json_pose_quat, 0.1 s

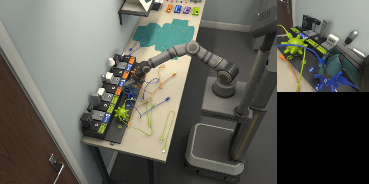R 649 193 102, -7 41 -91, 97 22 2, 5, tips 16 27 91, 15 51 92, 6 38 54. Base. Camera 177 1245 1491, 23 -60 -77, -96 -28 -7
{"arm": {"position": [0.649, 0.193, 0.102], "rotation": [0.161, -0.608, -0.765, -0.142], "gripper": 0.005, "thumb": [0.016, 0.027, 0.091], "index": [0.015, 0.051, 0.092], "middle": [0.006, 0.038, 0.054]}, "base": [0.000, 0.000, 0.000]}

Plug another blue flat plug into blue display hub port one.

{"arm": {"position": [0.648, 0.188, 0.097], "rotation": [0.156, -0.578, -0.787, -0.148], "gripper": 0.000, "thumb": [0.019, 0.052, 0.074], "index": [0.021, 0.027, 0.072], "middle": [0.006, 0.038, 0.052]}}
